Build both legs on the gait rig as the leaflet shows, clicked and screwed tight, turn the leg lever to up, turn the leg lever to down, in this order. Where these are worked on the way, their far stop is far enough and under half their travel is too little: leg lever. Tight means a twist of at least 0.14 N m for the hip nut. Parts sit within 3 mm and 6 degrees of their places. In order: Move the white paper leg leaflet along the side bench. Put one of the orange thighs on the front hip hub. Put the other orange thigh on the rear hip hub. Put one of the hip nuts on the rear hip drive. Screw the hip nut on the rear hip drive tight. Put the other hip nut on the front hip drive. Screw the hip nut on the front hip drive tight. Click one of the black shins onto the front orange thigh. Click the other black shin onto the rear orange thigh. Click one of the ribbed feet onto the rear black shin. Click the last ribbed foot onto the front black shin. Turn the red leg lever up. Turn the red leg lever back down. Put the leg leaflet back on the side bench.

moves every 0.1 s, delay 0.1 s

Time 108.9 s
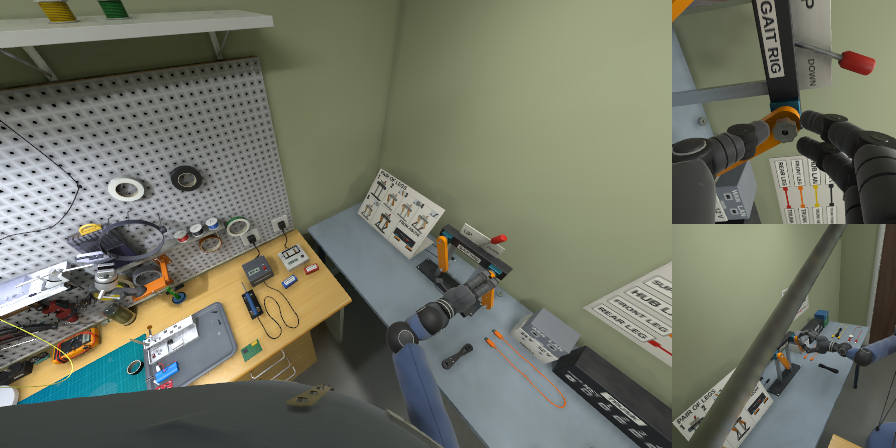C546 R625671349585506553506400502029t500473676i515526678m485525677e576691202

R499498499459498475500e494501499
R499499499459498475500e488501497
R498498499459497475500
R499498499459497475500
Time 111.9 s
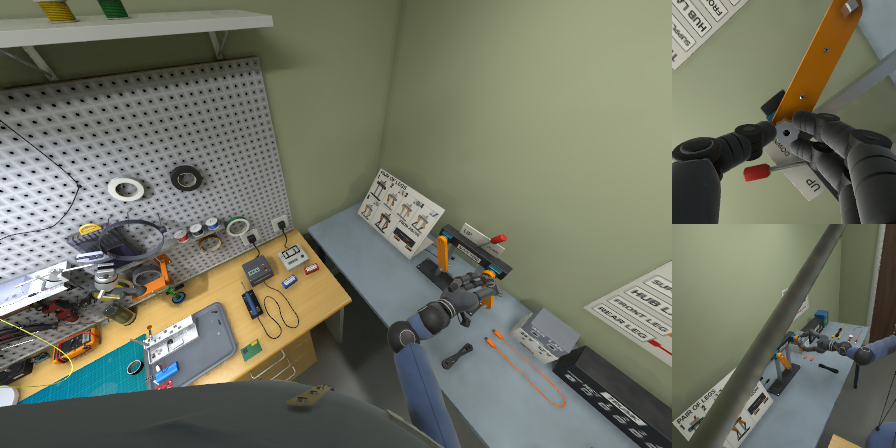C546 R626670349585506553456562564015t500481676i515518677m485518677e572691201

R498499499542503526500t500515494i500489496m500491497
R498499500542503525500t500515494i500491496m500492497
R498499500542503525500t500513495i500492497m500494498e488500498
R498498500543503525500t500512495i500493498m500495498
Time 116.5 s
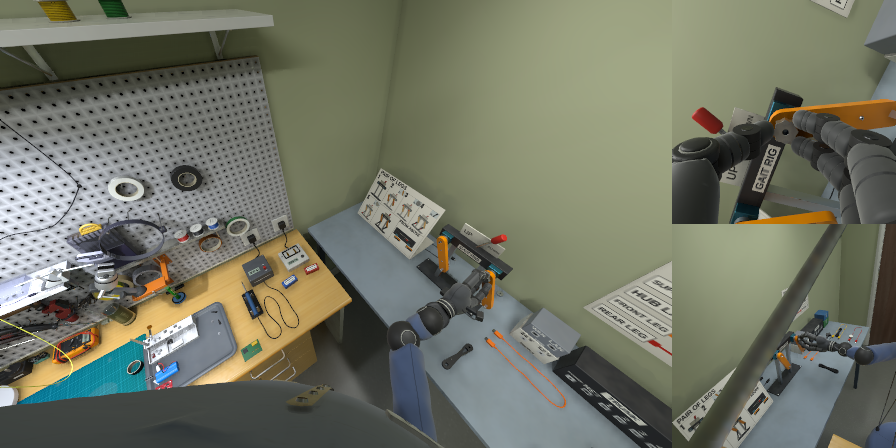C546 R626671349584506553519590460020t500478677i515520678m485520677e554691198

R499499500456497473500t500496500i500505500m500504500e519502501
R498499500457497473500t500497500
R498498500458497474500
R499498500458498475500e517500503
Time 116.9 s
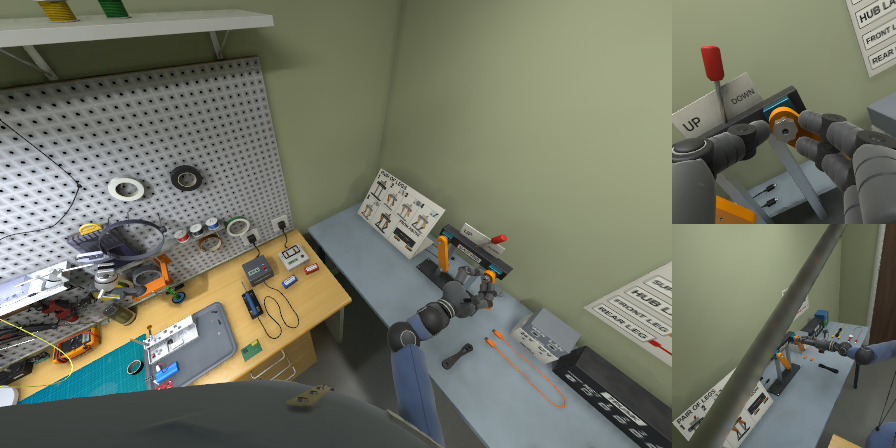C546 R626671349584506554546544423028t500474676i515525678m485524677e559691198

R499499500458498475500m500501500
R499500499458497475500
R498500499458497475500e516500501
R499499499458497474500
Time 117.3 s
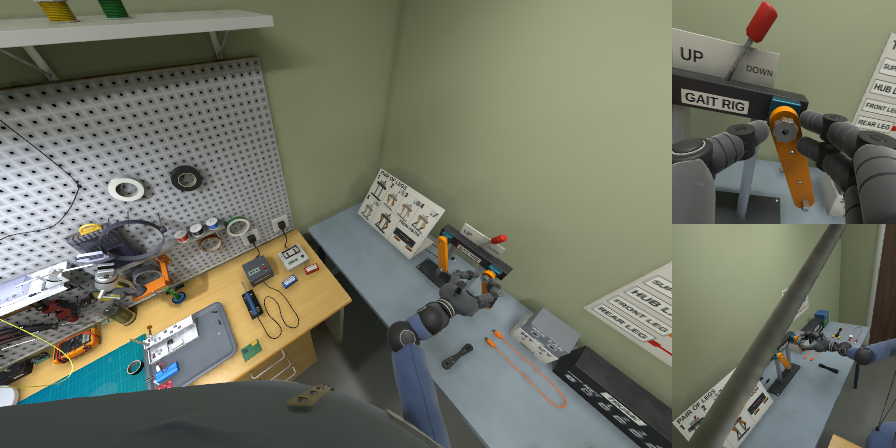C546 R626671349584507554554475419030t500473676i515525678m485525678e565691199

R499498499459497474500
R499498499459497475500
R499499499458498475500e514499504
R499499499458498475500
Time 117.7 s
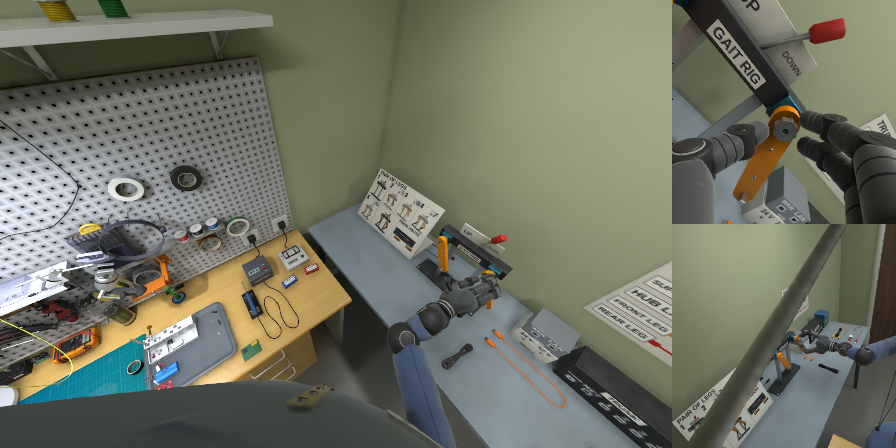C546 R626671349584507554531413462030t500473676i515525678m485525678e573691200

R499499499459497475500
R499499499459497475500e514500503
R500498498459498475500
R499498499461498476500e494501500
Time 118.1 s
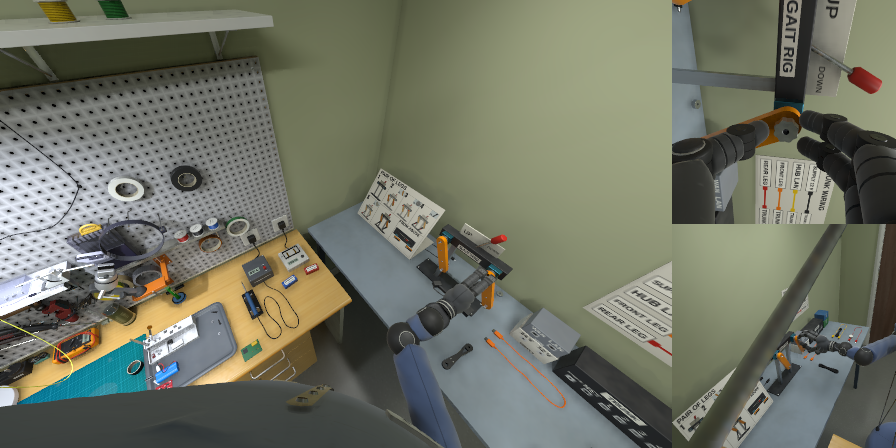C546 R626671348584507554500401513030t500473676i515525678m485525678e577691201

R499498499460497476500e487500498
R498498499459497475500
R499497499460497475500
R500498499460498475500
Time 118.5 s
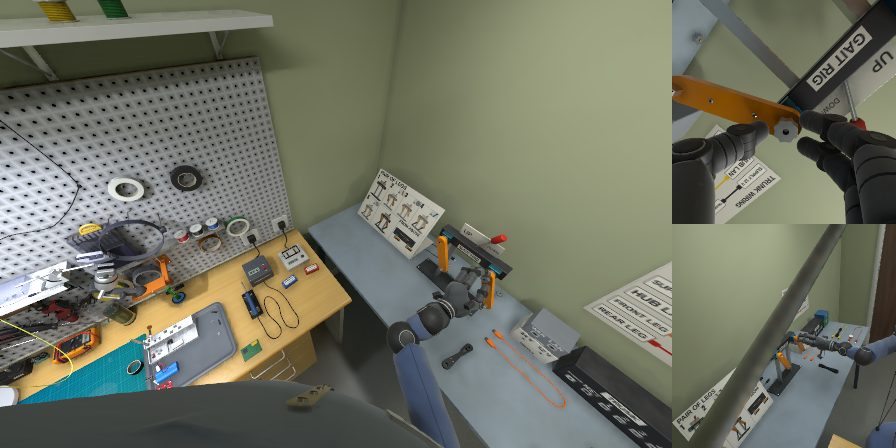C546 R626671348584507553463436568030t500473676i515525678m485525678e576691201

R499498500461498476500e495501500
R498498500460497476500e489501498
R497498499459497475500
R499498499459497475500
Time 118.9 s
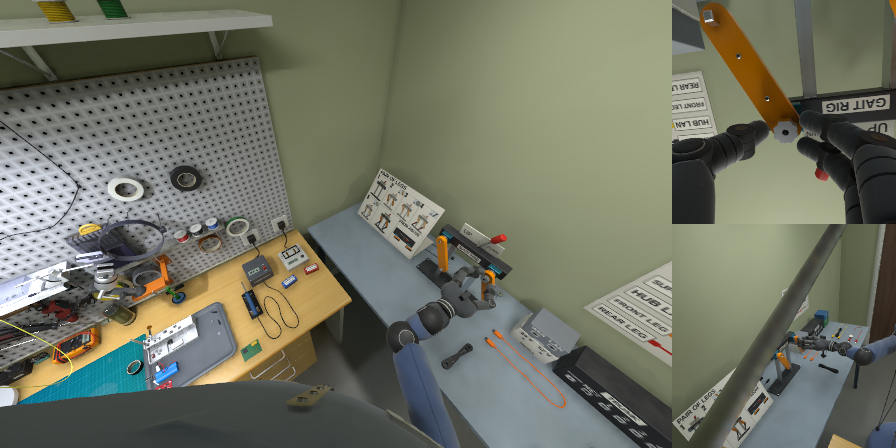C546 R626671348585507553447499585030t500473676i515525678m485525678e574691201

R500498500459498475500
R501498500459498474500e515499504
R499498501459497475500
R499498500463497478500e492500497
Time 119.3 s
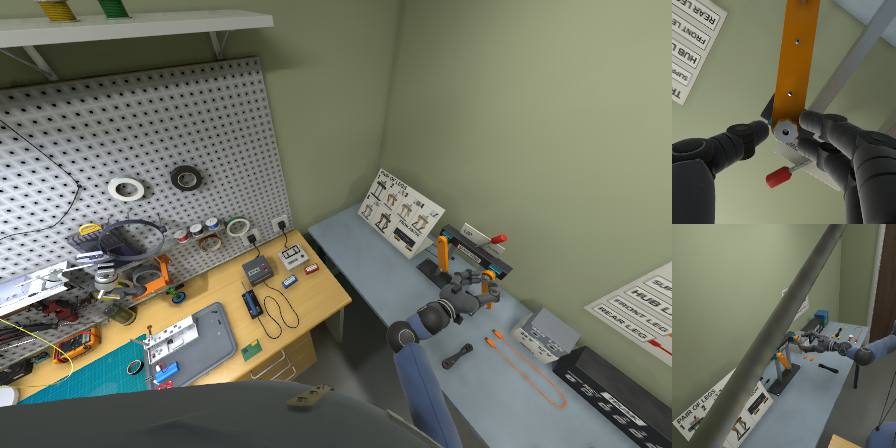C546 R626671348585506553456564563030t500473676i515525678m485525678e580690202

R498498500478499486500
R497498498492500495500
R499498499499500499500
hold
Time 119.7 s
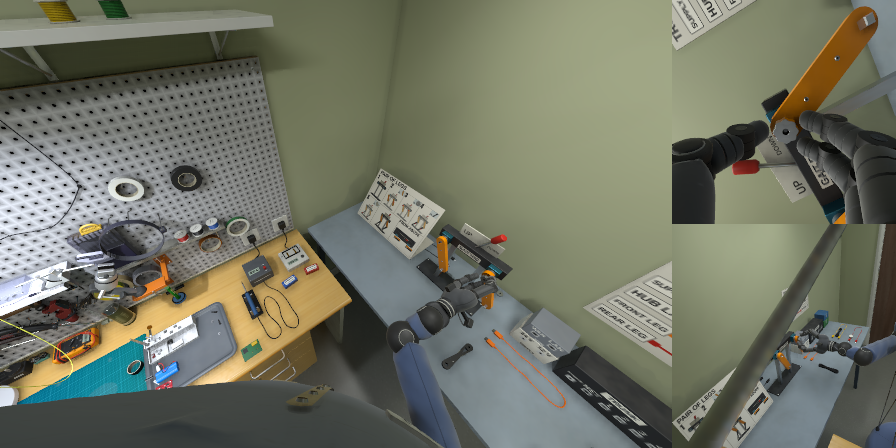C546 R626670349585506553468585542030t500473676i515525678m485525678e576691202

hold
Ri500499500e497501499
R498498500t500504500i500495500m500496500e491501498
R498498501e488501498
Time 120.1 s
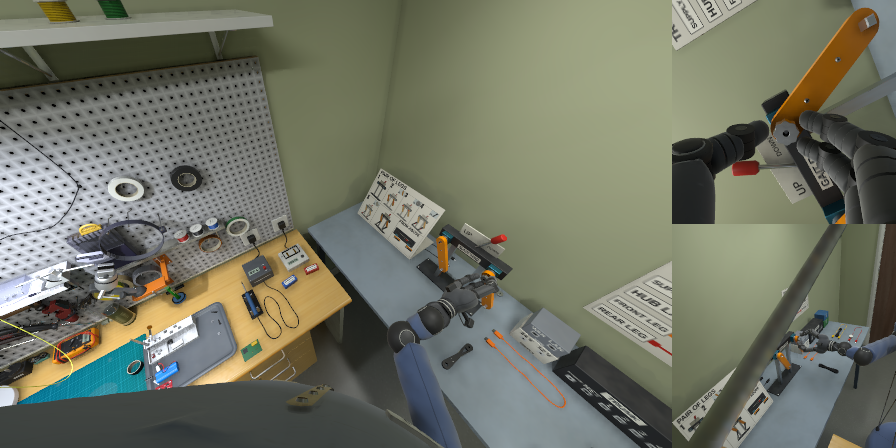C546 R626670349585506553468585542030t500473676i515525678m485525678e574691201

Ri500495500e492500498
R498499500503500501500t500504500i500496500m500496500e492500497
R499499498515501508500t500504501i500501500m500496501e484501495
R499499498527502516500t500499501i500499500m500501501
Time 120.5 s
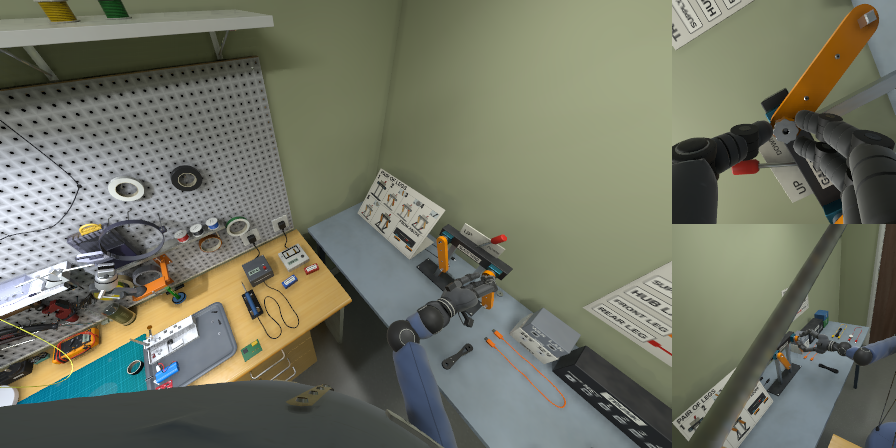C546 R626671349585506553467584543022t500477676i515521678m485521678e571691201

R498499499535502521500t500505498i500494498m500497499
R499499500540502524500t500513494i500488496m500491496
R499500499542502525500t500519491i500485494m500487494
R498499499542502525500t500516493i500488496m500490496
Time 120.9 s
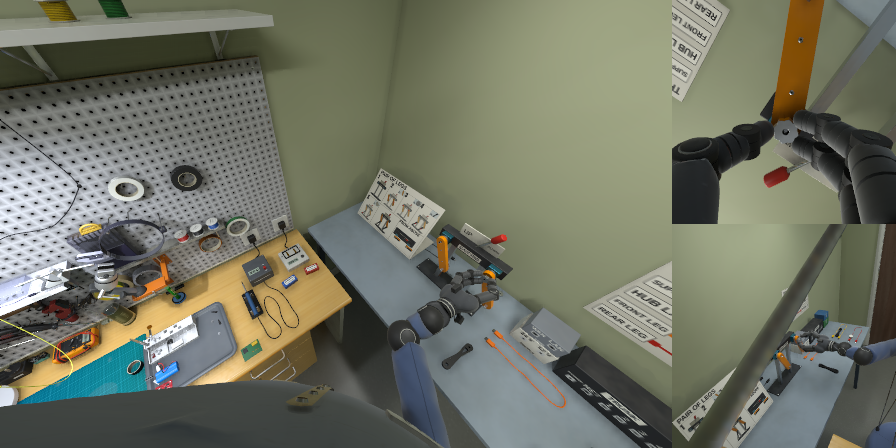C546 R627671349585506553449535578015t500479676i515517677m485517677e561691199

R497499499542503525500t500517493i500488496m500491497
R497499499543503526500t500518493i500487496m500490497
R497499499544503526500e485499499
R497499500545503526500
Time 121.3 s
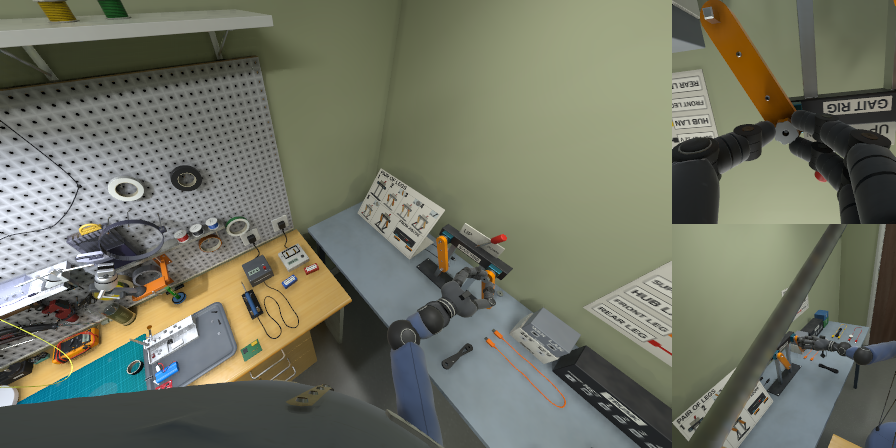C546 R626671349585506552451474583014t500480675i515517677m485517676e555691199

R498499500545503526500t500516494i500489496m500492497
R498499500543503525500t500515494i500490496m500493497e495500500
R498499500540503524500t500514495i500491497e500500500
R498498500539502523500t500513495i500492498m500494498e504500500
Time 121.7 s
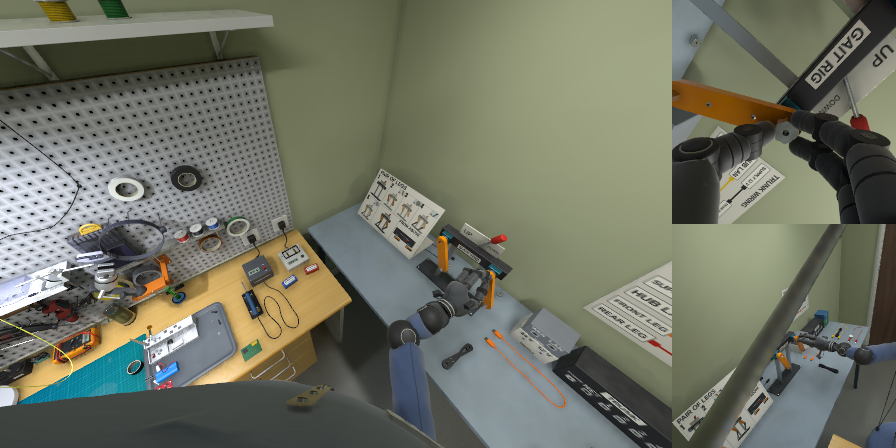C546 R627671349585506552480412543014t500480676i515516677m485516677e551691199

R498498500539502523500t500512495e500500500
R498498500539503523500i500493498e503501501
R498498500539503523500m500495498
R498498500538503523500t500511496e500500501
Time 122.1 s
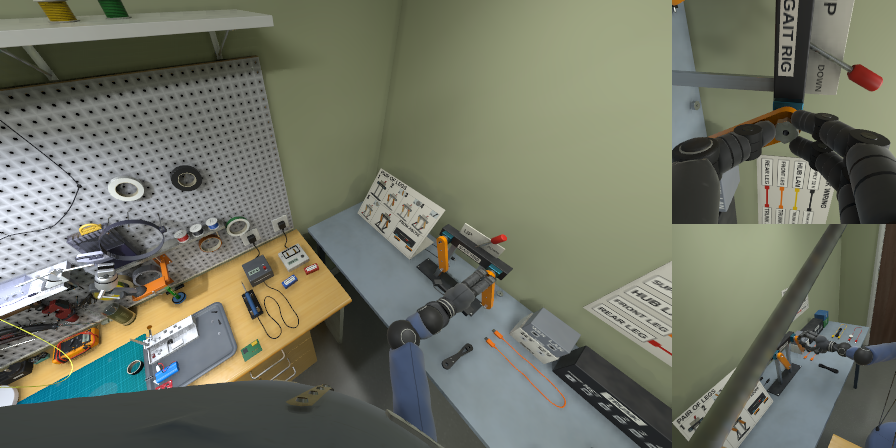C546 R626671349585506552514402489015t500480676i515517677m485517677e550691199

R498498500538502523500i500493498
R498497500539502523500e504500500
R498497500539503523500e501500501
R499497500538503522500t500510496e504501502
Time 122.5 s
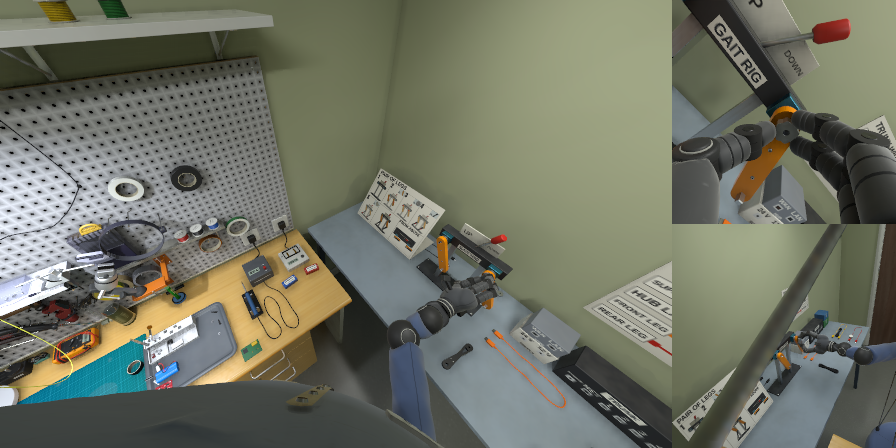C546 R626671349585507553540427445015t500480676i515517678m485517677e550691199

R498497500539503523500e499500501
R499497499539503523500i500493498e503501500
R499497499539503523500e500500500
R499498499538502523500e504500500
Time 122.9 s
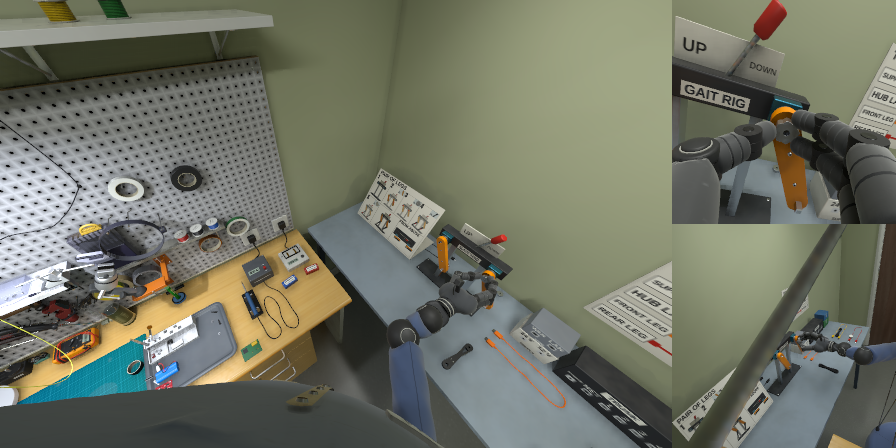C546 R626671349585507553553483417015t500480675i515517678m485518677e550691199

R499498499538502523500e500500499
R499498499538503523500e499500500
R499498499539503523500e499500501
R499498499538503523500e501500500
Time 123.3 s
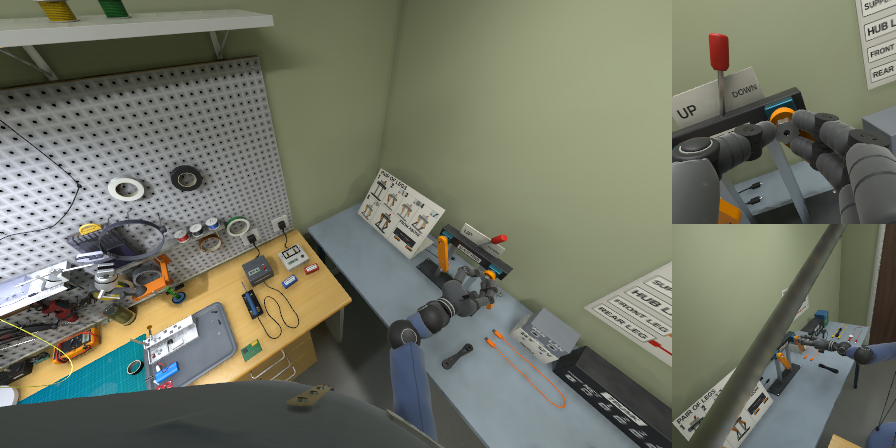C546 R626671350584507553545546423015t500481675i515518678m485518677e550691199

R499499498538503523500e501500500
R499499498539503523500t500509497i500491496m500493497e501500500
R499499499534502520500e503501499
R499499499520501512500
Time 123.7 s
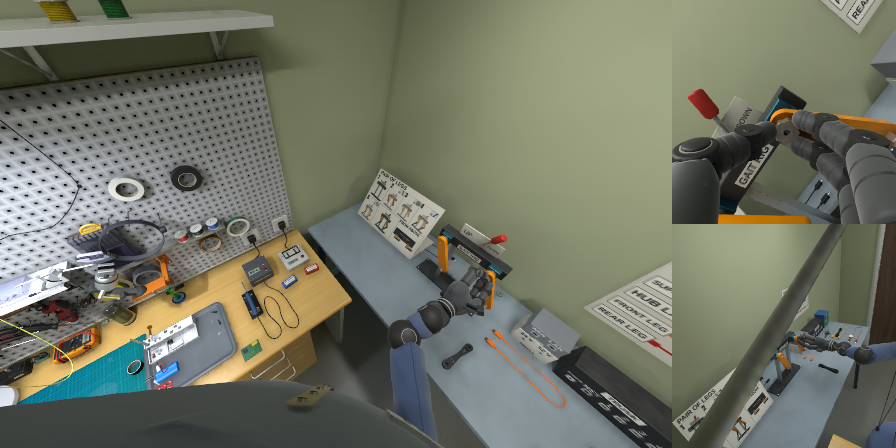C546 R626670349584506553514593467014t500481675i515517678m485518677e551691199

R498499499
Rt500509497i500492497m500494498
Rt500510496i500491496m500493498
Rt500507498i500494498m500495499
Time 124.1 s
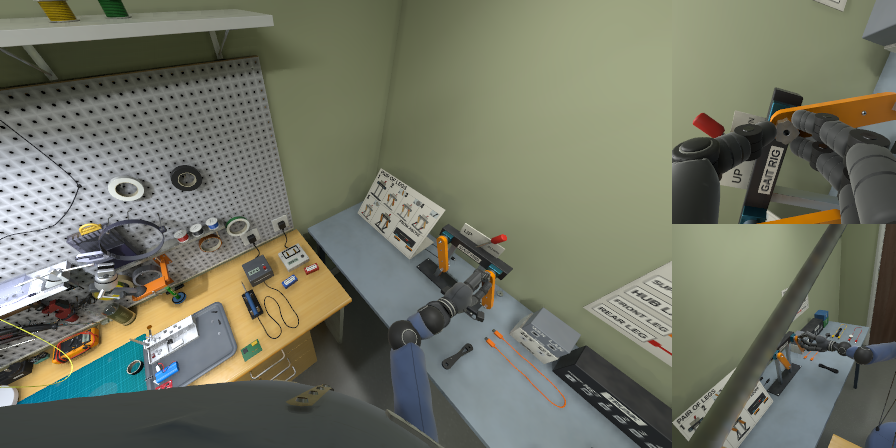C546 R626670349584506553507597478015t500480675i515517678m485518677e551691199

R497499499t500502500i500499500m500499500
R497499499495500497500t500499500i500501500m500501500
R497499499480499488500t500498500i500502500m500503500e510500501
R498499500466498479500t500497499i500503499m500504499
R498499500459498475500t500497499i500503499m500504499
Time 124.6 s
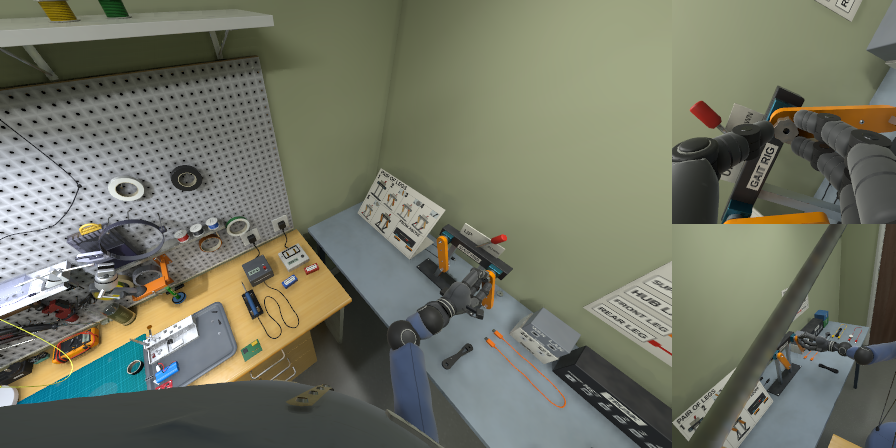C546 R626670349584506553519590460020t500478676i515520679m485519677e552691199

R499499500458498475500m500503500e517501503
R498498500458497475500i500502500
R499498500458497475500t500499501i500504500
R499499499458498475500t500499501i500503500m500502501e516501503
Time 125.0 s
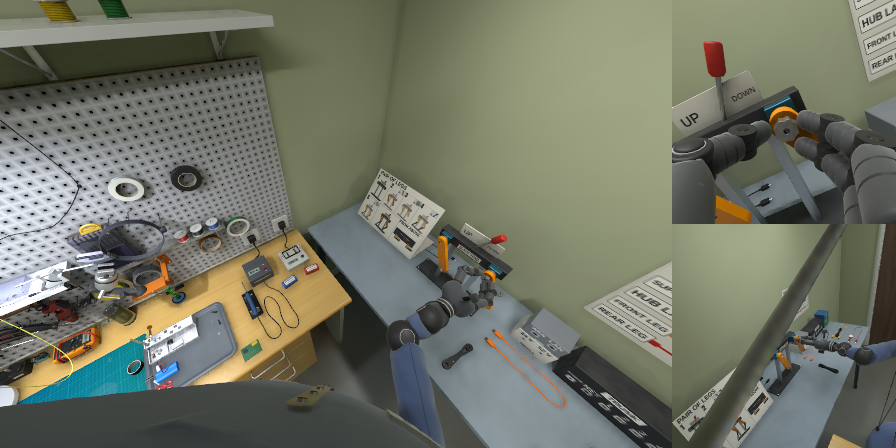C546 R626671349584506553547540421025t500475675i515523678m485523677e559691199

R498499500458498474500t500498501
R499499500458497475500m500502501
R499499499458497475500
R499499499458497475500e517499502
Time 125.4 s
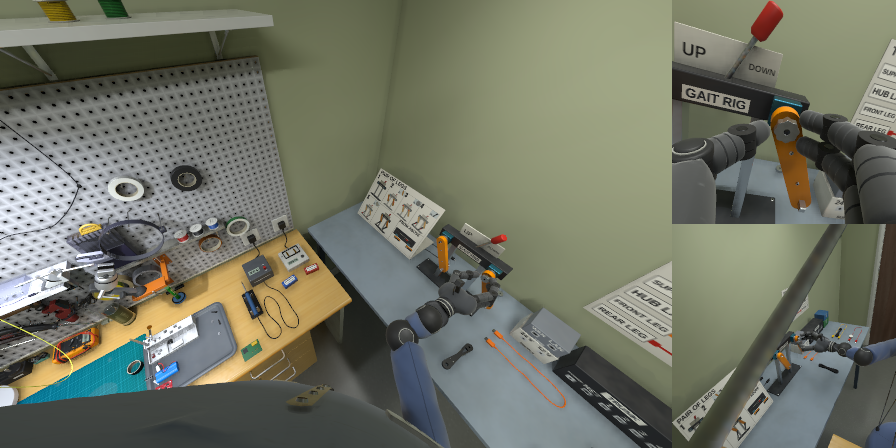C546 R625671349585507553552470420029t500474676i515525678m485524678e565691200

R499499499458498475500m500501500
R499499499458498475500
R499499499458497475500e515499502
R499499499458497475500
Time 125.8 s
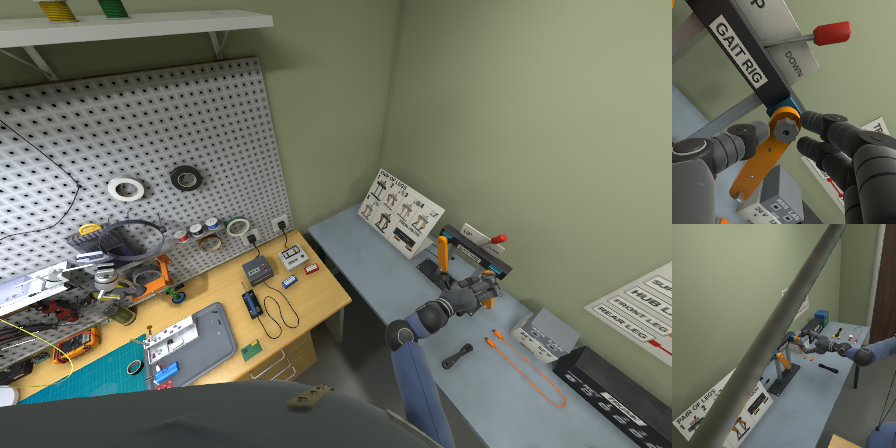C546 R626671349585506553528411465029t500474676i515525678m485525678e572691202

R499499499458497475500
R499499499458498475500e514499503
R499498499458498474500e498500499
R499498499459497475500e490501497
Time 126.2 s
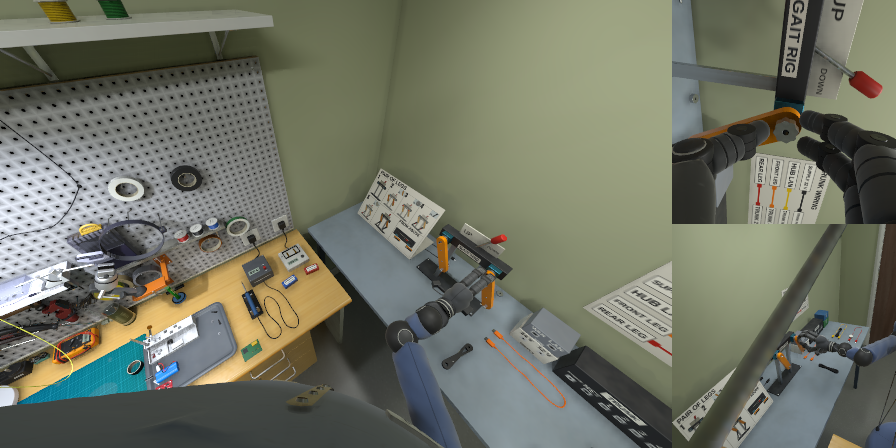C546 R626671349585506552491403525029t500473676i515525678m485526678e575691202

R498499498460497476500
R499498498460498476500
R500498499459498475500
R500498500460497476500e503500500
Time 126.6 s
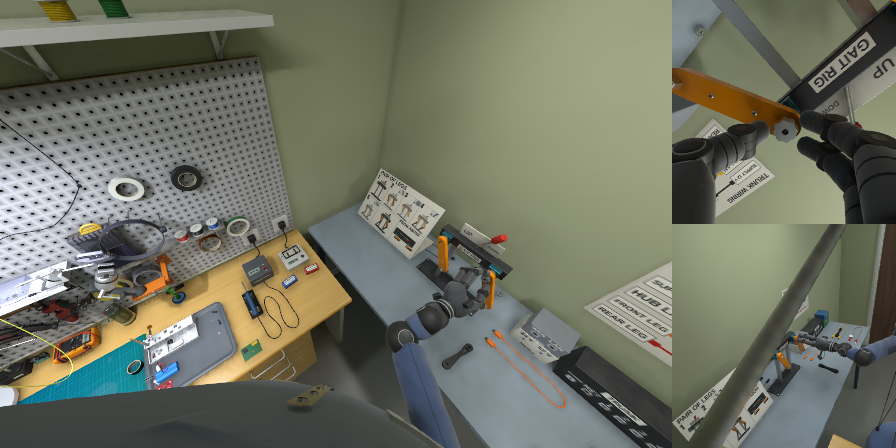C546 R626671349585506552460441571029t500473676i515525678m485526678e576691202

R499498500460497476500e492500497
R498498499460498476500
R498497499459498475500
R499498500459497475500
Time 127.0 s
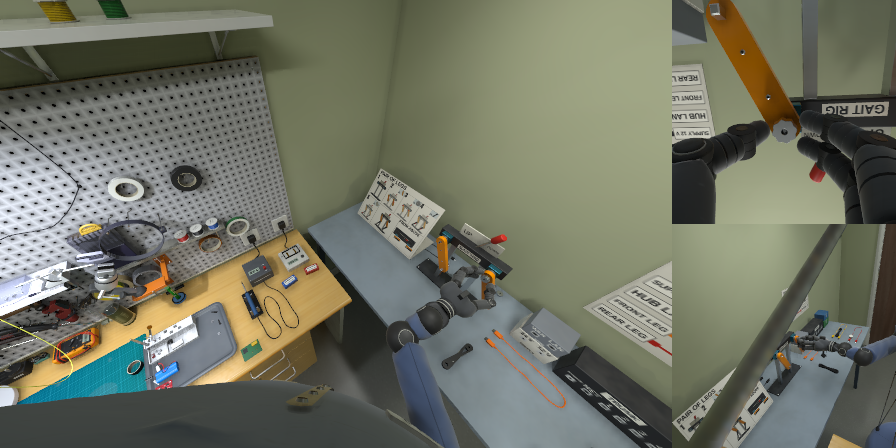C546 R626671349585506553447506585029t500473676i515525678m485526678e575691202

R500498500458497475500
R500498500459497475500e503500501
R499497500460498476500e491501499
R498498500463498477500
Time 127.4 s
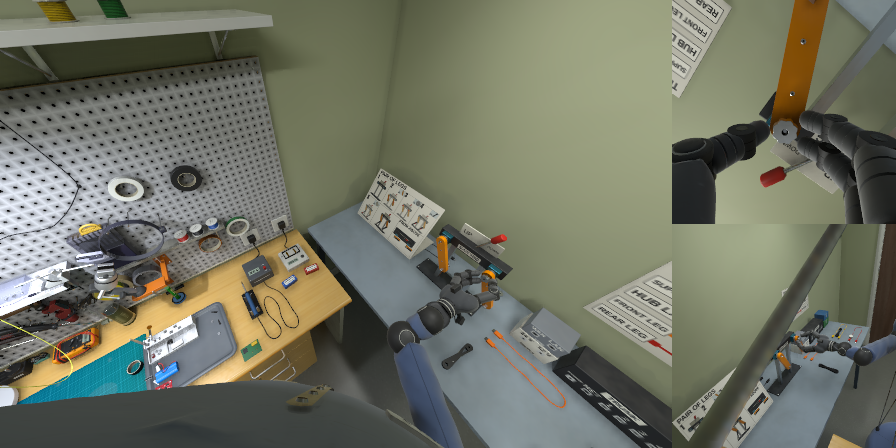C546 R626671349585506553455562564029t500473676i515525678m485526678e577691202

R498498500475498485500
R499499500490499494500
hold
R499498499
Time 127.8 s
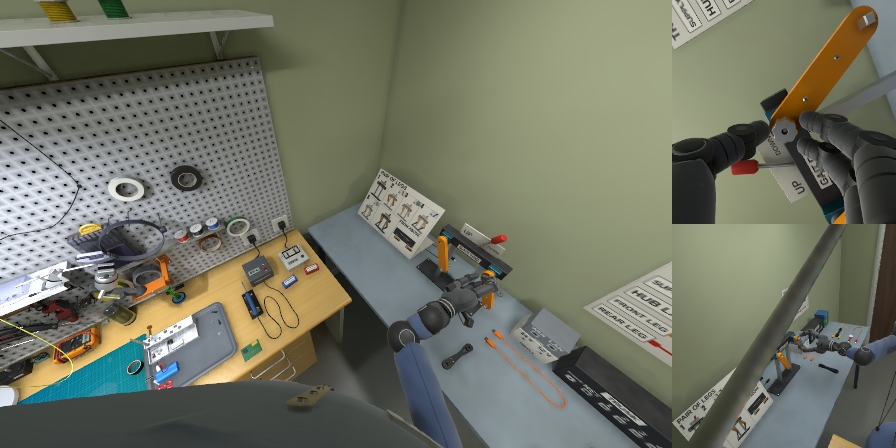C546 R626671349585506553468585542029t500473676i515525678m485526678e576691202

hold
hold
Rt500504500i500495500m500495500
hold
hold
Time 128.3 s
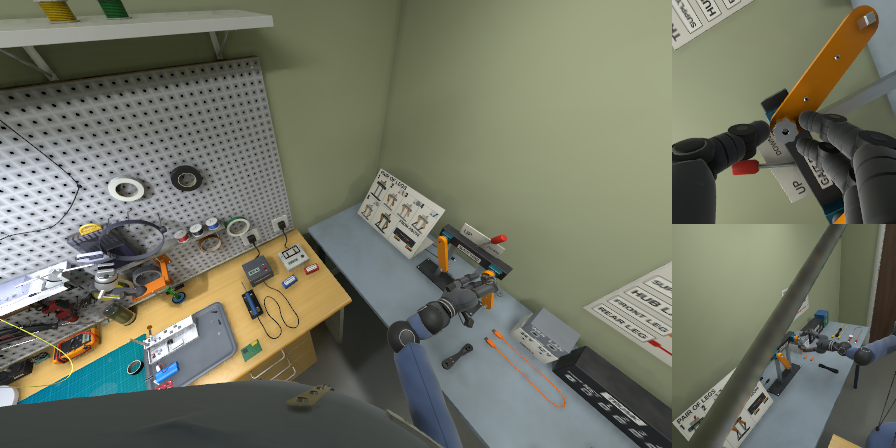C546 R626671349585506553468585542024t500476676i515522678m485523678e576691202

Rt500504500i500495500m500495500
Rt500504500m500496500
Rt500499500i500501500m500499500
Rt500507497i500495498m500495498
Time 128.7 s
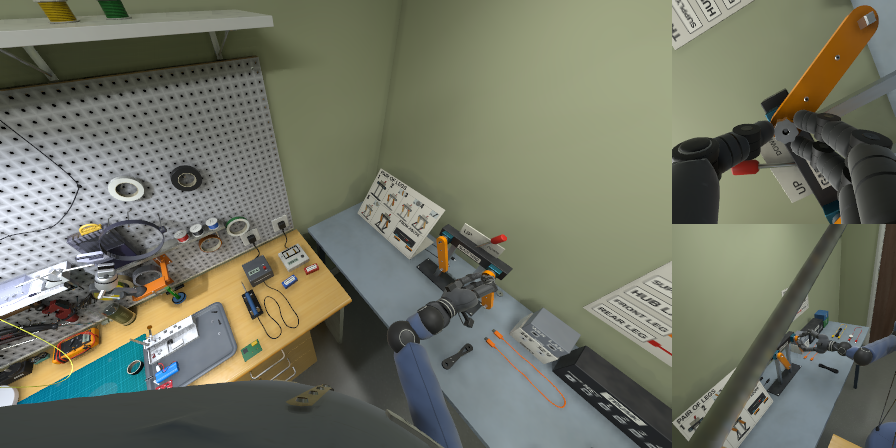C546 R626671349585506553468585542019t500478676i515520678m485519678e576691202

Rt500516493i500488495m500489495
R499499500508501504500t500519492i500485494m500486494
R498499499524502514500t500515494i500489496m500491496
R498499499536502522500t500518493i500487495m500489496
R498499499541502525500t500520491i500485494m500487495
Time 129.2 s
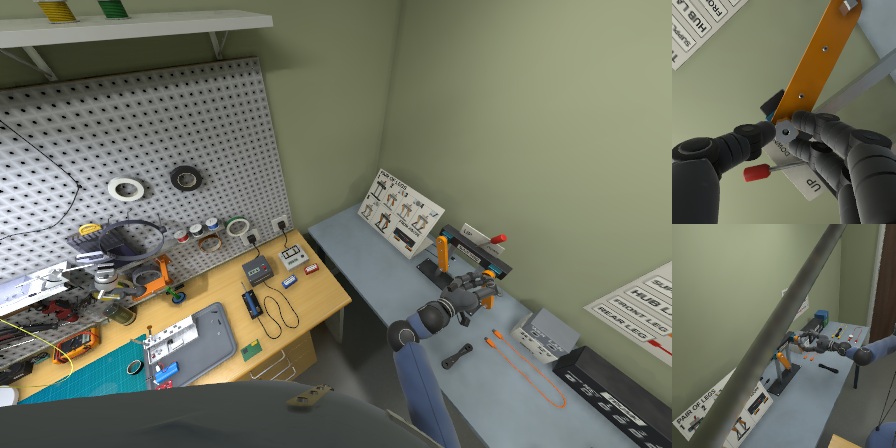C546 R626671349585506553455562565014t500480675i515517677m485516676e573691201

R498499499542503525500
R498499499542503525500t500521491m500487495
R498499499543503525500e488501497
R498499499542503525500
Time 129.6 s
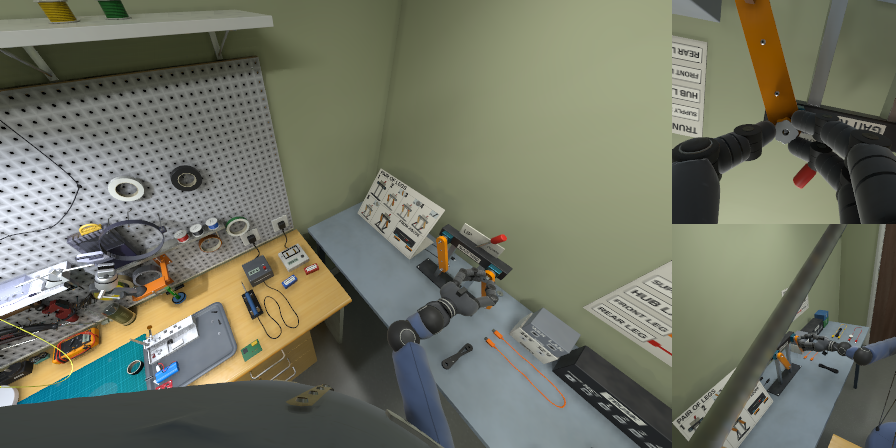C546 R627671349585506553448495585014t500480676i515517677m485515676e567691200

R498499499542503525500
R497499500542502525500
R497499500543502526500t500520491i500487496m500488496e488500497
R498499500542503526500
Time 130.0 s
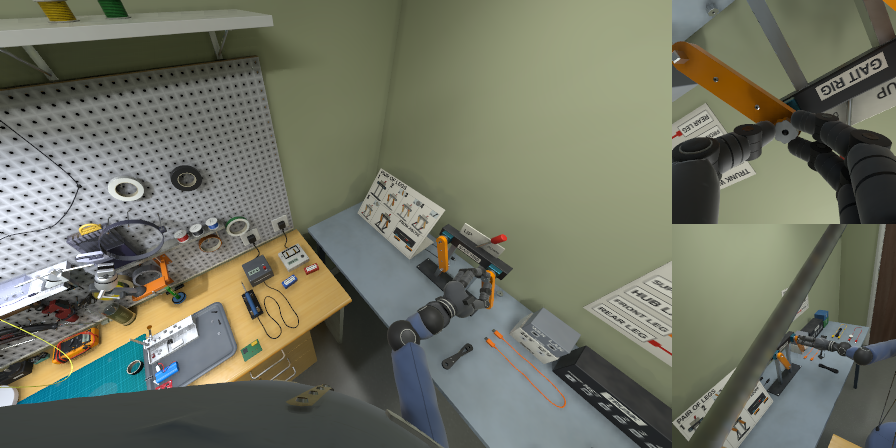C546 R626671349585507553465431564014t500480676i515516676m485515676e561691199

R498499500542503525500
R498499500542503525500
R498498500542503525500t500519492i500489496m500489496
R498498500543503525500t500518493e487499499
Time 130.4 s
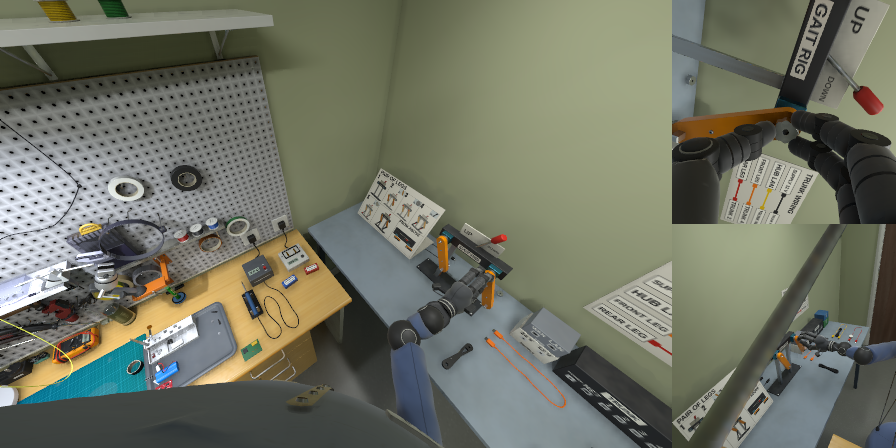C546 R626671349585507553496402519014t500480676i515516677m485516677e555691199

R498498500543503525500t500517493m500490496
R498498500540502524500i500490497e498499499
R498498500536502521500
R498498500534502520500e501500500
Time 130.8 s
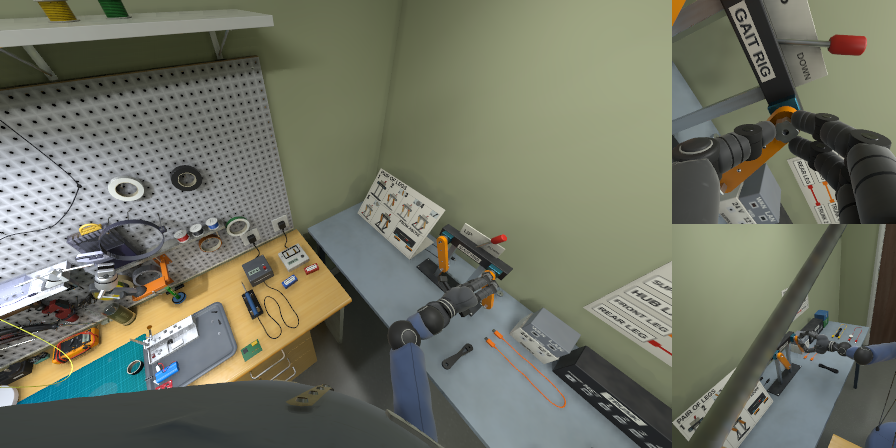C546 R626671349584507553531413462014t500480676i515516677m485516677e551691198

R498498500533502520500t500516494i500490497e503500501
R499497500533502520500t500515494
R498497499532503519500m500490496e502500501
R498498499524502514500
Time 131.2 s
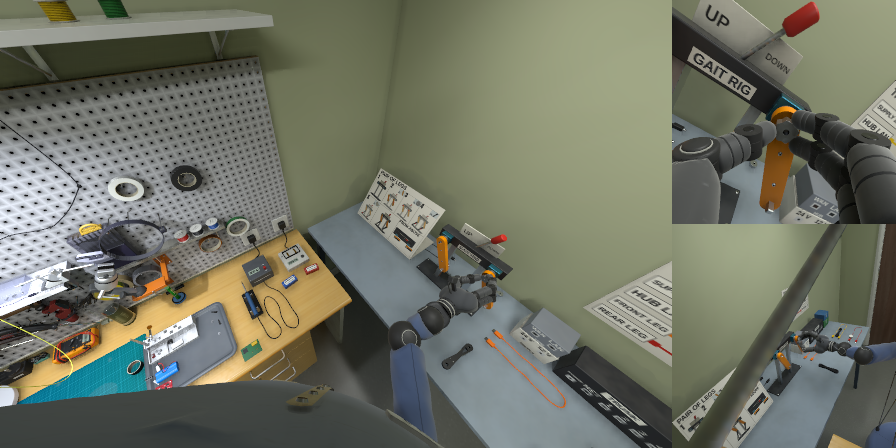C546 R626671349584507554550452428014t500480676i515517677m485516678e550691198

R499498499512501507500t500514495i500491497m500491496
R499498499t500511496i500493498m500493497
Rt500512495i500492497m500492496
Rt500513495i500491497m500491496
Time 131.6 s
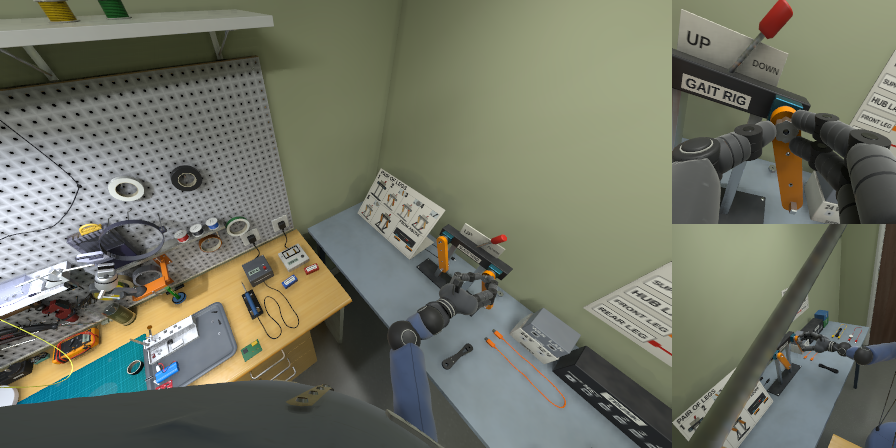C546 R626671349584506554553469421014t500480676i515517677m485517677e551691198

hold
R499498499502500501500t500514494m500490496
R499498499510501506500
R499498499518501511500e500500501
R499498499522502513500e506501501
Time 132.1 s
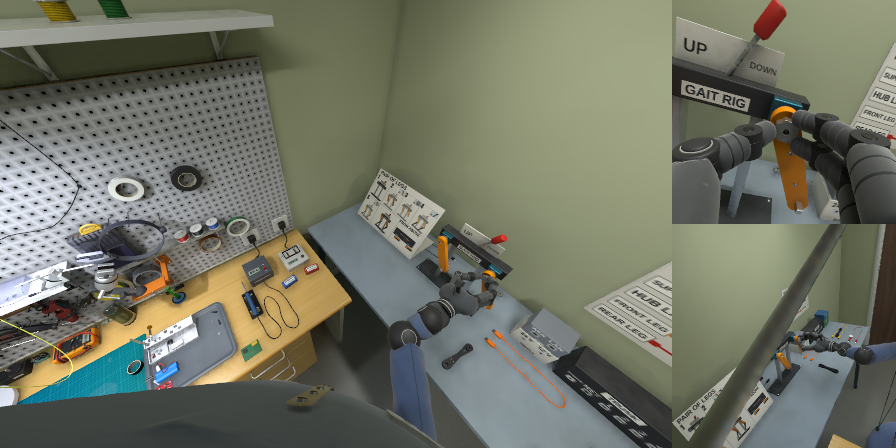C546 R626671349584506554554480418014t500481675i515517677m485517677e550691198

R499498499521502513500
R499498499513501508500i500491496m500489496
Rt500515494
Rm500488495
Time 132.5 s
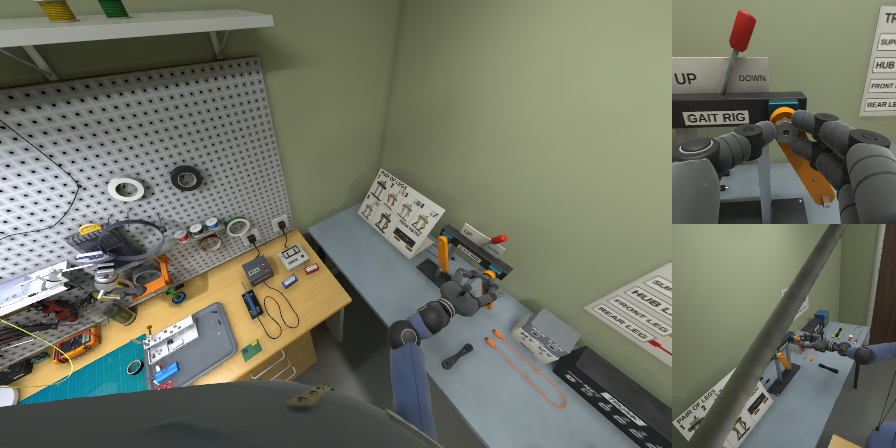C546 R626671349584506554553507416014t500480675i515516677m485518677e550691198

Ri500491497
R499499499503500502500
R499499499511501506500
R499499499518502511500e499500500
R499499499522502514500e506500500
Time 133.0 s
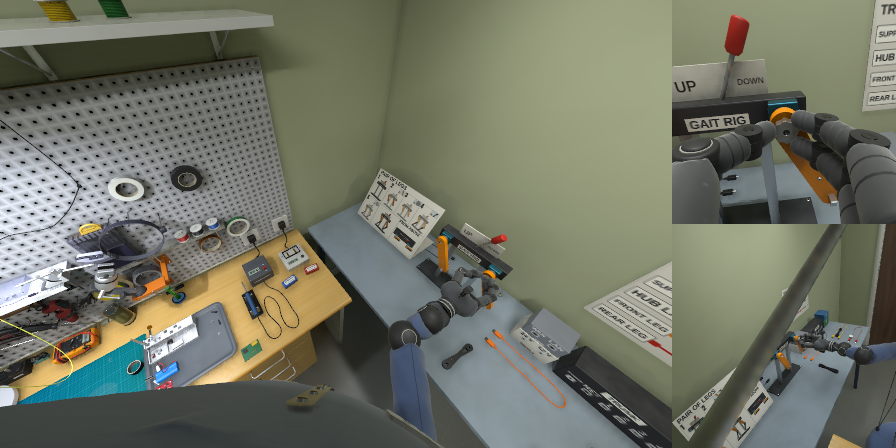C546 R626671350584506554552518416014t500480676i515516677m485518677e550691198

R499499499521501513500
R499500499513501508500t500516493m500484494
Rm500483494
R498502500501500501500i500495498
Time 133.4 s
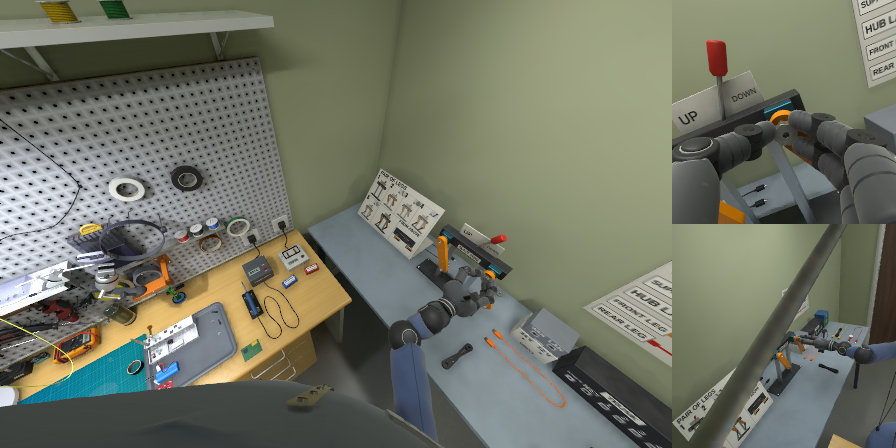C546 R626670350584506553546543423014t500480675i515513677m485520678e550691199

Ri500496498
hold
Rt500511496i500497499m500488496
Rt500503499i500499500m500496499
Rt500499500i500501500m500501500
Rt500498500i500502500m500502500
Rt500497500i500504500m500503500
Rt500496500i500507500m500504500
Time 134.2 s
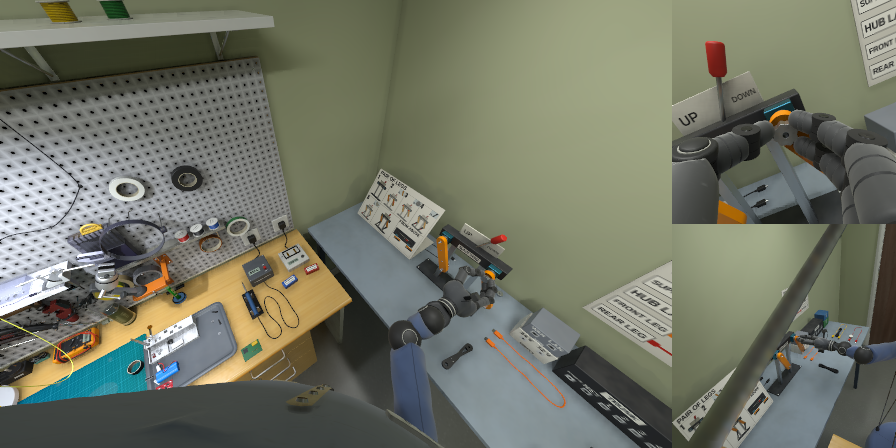C546 R627670350584506554546544423018t500478676i515514677m485522678e550691199

Rt500492500i500514501m500506500
Rt500491500i500513500m500504500
R498498499t500496501i500510501
Ri500503500m500501500
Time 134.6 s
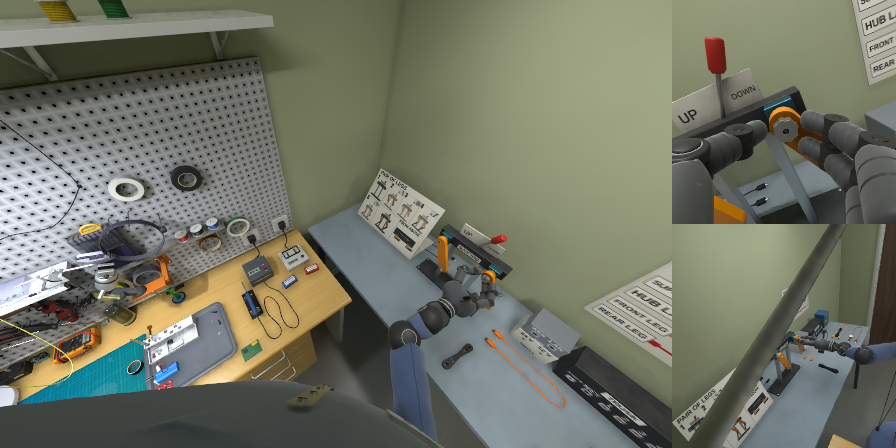C546 R626671349584506554546544423037t500469676i515529678m485527678e550691198

R497498498i500499500
R493498495t500501500i500498500e501500496
R487499491e506500492
R481499487499500499500e505499488
